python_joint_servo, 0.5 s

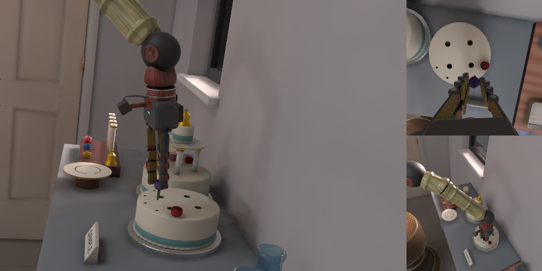R joints 55 24 23 80 7 48 -49, 435 -534 166, 13 -2 -99, -19 -98 0, 25. Torso joints 248. Base. Camera -106 -1398 509, 58 78 -22, 81 -56 15
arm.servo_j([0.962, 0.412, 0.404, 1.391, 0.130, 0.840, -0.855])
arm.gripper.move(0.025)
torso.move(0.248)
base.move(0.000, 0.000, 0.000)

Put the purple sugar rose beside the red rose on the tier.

arm.servo_j([0.963, 0.421, 0.412, 1.390, 0.128, 0.818, -0.856])
arm.gripper.move(0.020)
